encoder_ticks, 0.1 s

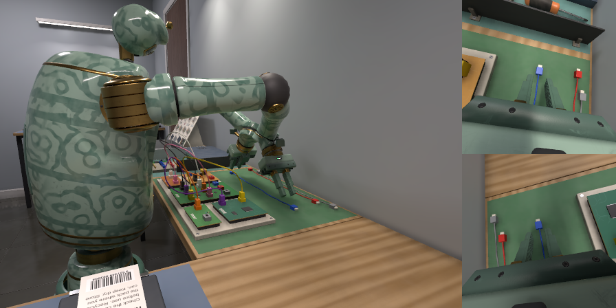R joints 111 9 -123 81 -132 120 118, 541 -182 844, 0 -64 -77, -100 0 0, 25. L joints 114 8 -129 83 -124 113 122, 539 185 846, 1 63 -77, 100 0 1, 25. Torso joints 236. Base. Camera 48 -824 1121, 41 89 -20, 91 -42 1
3306,2155,647,2972,547,3409,3391,25,3349,2139,585,2988,640,3332,3438,25,236,0,0,2048

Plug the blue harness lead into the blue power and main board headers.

3304,2156,648,2971,548,3408,3391,25,3347,2137,584,2986,638,3332,3442,25,236,0,0,2048
